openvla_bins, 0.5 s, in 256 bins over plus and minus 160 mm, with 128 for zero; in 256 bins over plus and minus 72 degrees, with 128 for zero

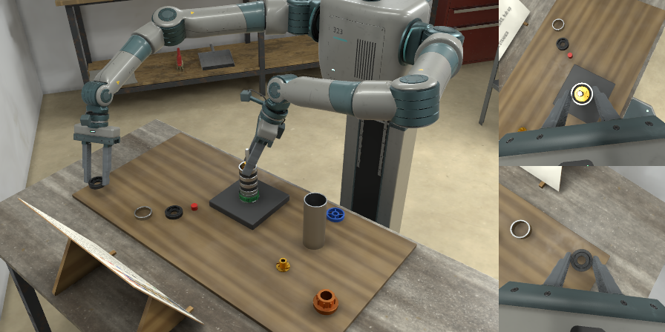R -463 41 1598, -8 97 23, -96 -13 23, 51. L -3 -4 1481, -36 74 57, 9 -58 81, 51. Base. Camera 1913, -4 -81 -58

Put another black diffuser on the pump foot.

130 126 126 128 128 128 81 128 128 128 128 128 128 81 128 128 128
